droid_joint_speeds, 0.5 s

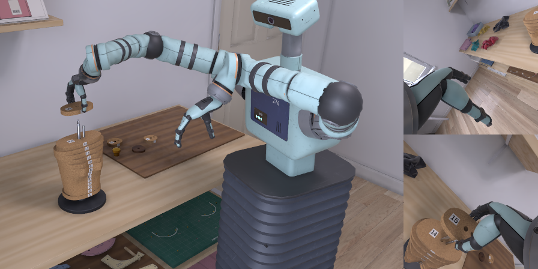R joints 99 59 -78 76 117 -134 158, 599 -324 1105, 2 0 -100, 26 -96 1, 58, tips 12 5 104, 18 75 105, 3 76 105. L joints 117 69 -79 127 113 -99 116, 431 119 1156, 0 0 -100, -100 0 0, 81, tips 13 10 103, 18 -89 104, 3 -90 105. Torso joints 256. Base. Camera 984 1028 1668, -48 -77 -42, -86 51 6

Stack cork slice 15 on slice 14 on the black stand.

[-0.10, -0.02, -0.03, 0.06, -0.11, 0.11, 0.06, 0.47, 0.003, 0.000, 0.000, 0.000, 0.000, 0.000, 0.000, 0.000, 0.000, 0.00, 0.00, 0.00, 0.00, 0.00, 0.00, 0.00, 0.00, 0.000, 0.000, 0.000, 0.000, 0.000, 0.000, 0.000, 0.000, 0.000, 0.000, 0.000, 0.000, 0.000]
